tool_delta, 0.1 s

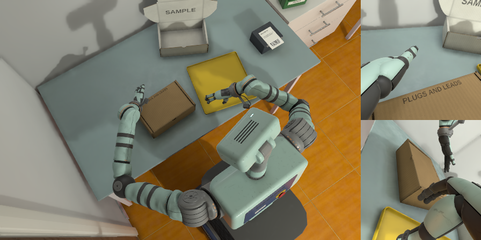R 133 1378 591, -21 98 3, -98 -21 -2, 64, tips 13 1 105, 17 75 106, 4 80 105. L -168 1356 601, 68 68 27, 55 -23 -80, 23, tips 47 -87 63, 22 -117 86, 3 -128 85. Base. Camera 2256, -2 94 34, 100 2 0

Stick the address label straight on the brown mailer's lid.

R468459495491493512483t500509499i500491500m500488500 L500500500500500500500t500500500i501497496m500500501 B500500500
